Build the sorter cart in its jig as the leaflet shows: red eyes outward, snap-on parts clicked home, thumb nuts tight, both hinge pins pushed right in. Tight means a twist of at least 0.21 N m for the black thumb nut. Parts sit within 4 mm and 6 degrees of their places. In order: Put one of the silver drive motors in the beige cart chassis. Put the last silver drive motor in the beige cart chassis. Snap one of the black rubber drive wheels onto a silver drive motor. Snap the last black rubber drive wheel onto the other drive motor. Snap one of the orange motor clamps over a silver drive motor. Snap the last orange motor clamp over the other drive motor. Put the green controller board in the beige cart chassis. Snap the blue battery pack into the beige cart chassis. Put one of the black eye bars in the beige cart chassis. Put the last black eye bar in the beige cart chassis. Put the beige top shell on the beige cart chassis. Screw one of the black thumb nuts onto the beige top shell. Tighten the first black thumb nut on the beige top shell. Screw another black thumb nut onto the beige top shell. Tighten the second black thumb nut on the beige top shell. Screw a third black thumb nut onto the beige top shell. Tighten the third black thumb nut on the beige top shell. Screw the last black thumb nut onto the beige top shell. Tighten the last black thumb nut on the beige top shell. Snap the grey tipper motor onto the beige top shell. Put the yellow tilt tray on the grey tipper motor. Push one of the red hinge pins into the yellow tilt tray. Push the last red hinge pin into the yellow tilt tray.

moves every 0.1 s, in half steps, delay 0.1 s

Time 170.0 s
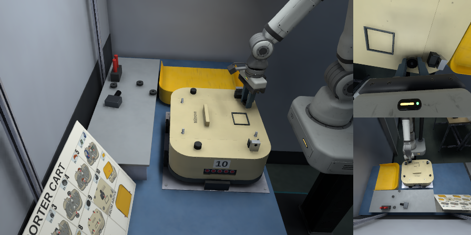C539 R572656467500600499461501592032e629523466

R500498500502376501500
R502498501500374500500
R502500501500376500500
R500500500500376500500
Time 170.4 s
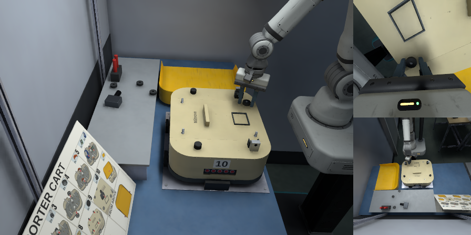C539 R572656468500600499404500527035e629523466

R500500500500376500500
R500500500500376500500
R500500500500376500500
R500500500502376501500
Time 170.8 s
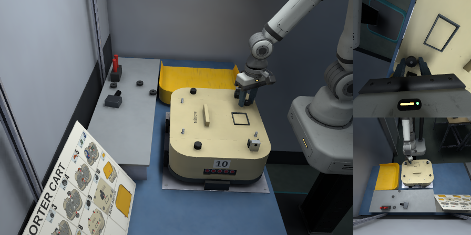C539 R572656468500600499418500442035e629523466

R500500500502376501500
R500500500500376500500
R500500500500376500500
R500500500500376500500
